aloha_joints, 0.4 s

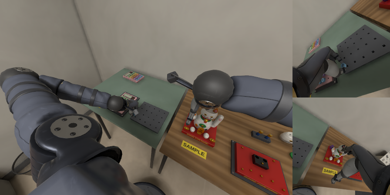R joints 107 5 -90 110 -109 95 -76, 433 85 270, 0 0 -100, 100 0 0, 96, tips 15 -12 123, 21 106 124, 4 106 125, -13 107 122, -28 104 102. L joints 60 98 -96 136 23 -49 81, 367 394 59, 2 1 -100, -97 -23 -3, 5, tips 15 -31 124, 16 -59 126, 7 -44 63, -10 -42 57, -22 -41 51. Torso joints 685. Base. Camera 111 56 601, 53 49 -69, 67 -74 0
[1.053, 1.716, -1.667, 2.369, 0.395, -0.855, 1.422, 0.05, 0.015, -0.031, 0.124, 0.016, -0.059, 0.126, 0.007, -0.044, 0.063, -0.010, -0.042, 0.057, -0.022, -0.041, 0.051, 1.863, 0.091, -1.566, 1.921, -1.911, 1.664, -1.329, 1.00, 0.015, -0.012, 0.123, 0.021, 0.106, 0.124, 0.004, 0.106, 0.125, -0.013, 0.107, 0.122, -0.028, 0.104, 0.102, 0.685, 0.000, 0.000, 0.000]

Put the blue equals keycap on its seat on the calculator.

[0.879, 1.869, -1.536, 2.202, 0.711, -0.379, 0.857, 0.00, 0.017, -0.047, 0.120, 0.019, -0.044, 0.121, 0.007, -0.045, 0.063, -0.011, -0.043, 0.056, -0.022, -0.042, 0.050, 1.863, 0.091, -1.566, 1.920, -1.911, 1.664, -1.329, 1.00, 0.015, -0.012, 0.123, 0.021, 0.106, 0.124, 0.004, 0.106, 0.125, -0.013, 0.107, 0.122, -0.028, 0.104, 0.102, 0.686, 0.000, 0.000, 0.000]
